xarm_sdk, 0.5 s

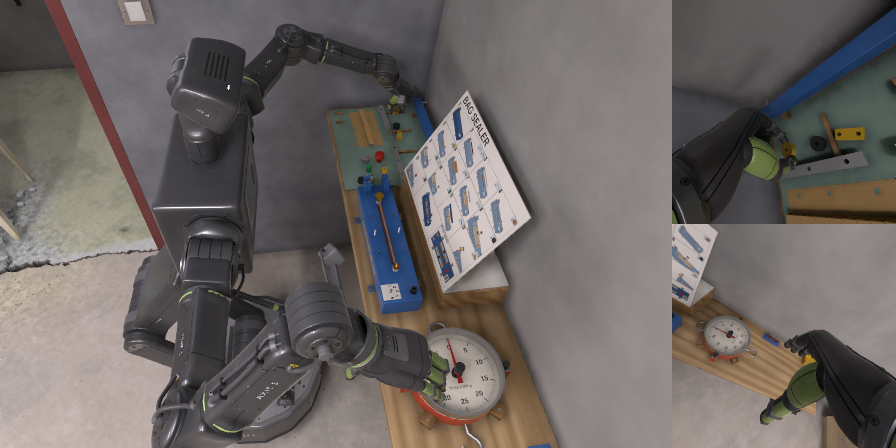R 342 -476 430, 0 0 -100, 100 0 0, 96, tips 15 -12 123, 21 106 124, 4 106 125, -13 107 122, -28 104 102. L 528 577 50, -18 20 -96, -93 -37 10, 10, tips 16 -30 124, 15 -64 126, 6 -45 63, -10 -42 56, -22 -41 51. Base. Camera 233 -730 1095, 5 62 -79, 100 -5 3
right.set_servo_cartesian([342.2, -476.4, 429.5, 180.0, 0.1, 90.1])
right.set_gripper_position(850)
right.move_thumb(15.0, -12.0, 123.1)
right.move_index(21.1, 105.6, 124.2)
right.move_middle(4.0, 106.3, 125.3)
right.move_ring(-12.5, 106.7, 121.6)
right.move_little(-28.1, 104.4, 102.2)
left.set_servo_cartesian([528.4, 577.1, 50.1, 174.0, 14.6, -70.0])
left.set_gripper_position(85)
left.move_thumb(15.7, -29.9, 124.0)
left.move_index(15.2, -64.2, 125.5)
left.move_middle(6.5, -44.8, 63.0)
left.move_ring(-9.8, -42.3, 56.1)
left.move_little(-21.9, -41.5, 50.9)
base.move(0.0, 0.0, 0.0)

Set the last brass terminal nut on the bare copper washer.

right.set_servo_cartesian([342.8, -477.2, 428.9, 180.0, 0.1, 90.1])
left.set_servo_cartesian([514.3, 461.5, 83.5, 174.2, 14.7, -67.2])
left.set_gripper_position(0)
left.move_thumb(15.7, -42.3, 121.0)
left.move_index(17.0, -50.7, 121.5)
left.move_middle(6.5, -44.9, 63.0)
left.move_ring(-9.9, -41.9, 56.3)
left.move_little(-21.4, -41.2, 50.9)
base.move(-0.1, -0.1, 0.0)
